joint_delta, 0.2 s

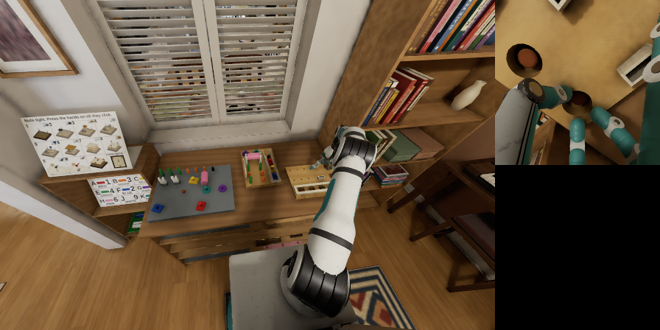R joints 36 64 56 -1 60 -25, 634 -419 42, 0 -2 -100, 98 -18 1, 31, tips 0 -23 147, 108 -35 133, 14 19 147, -14 19 147, -112 -36 130. Torso joints 644. Base. Head -8 48. Camera 21 173 814, 66 -9 -74, -14 -99 0

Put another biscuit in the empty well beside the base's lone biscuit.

R500500500500500500501t500500500i502499498m501501500r500500500l500500500 B500500500
